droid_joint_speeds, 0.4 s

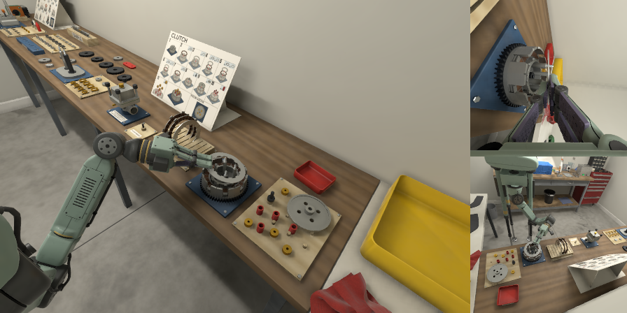R joints -110 29 67 129 89 75 -53, 647 147 98, 79 -57 -24, 19 -14 97, 2. Torso joints 619. Base. Camera 378 -246 547, 52 54 -66, 76 -64 8

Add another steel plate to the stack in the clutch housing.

[-0.10, -0.12, 0.09, -0.03, 0.05, 0.06, 0.12, 1.00, 0.000, 0.000, 0.000, 0.000]
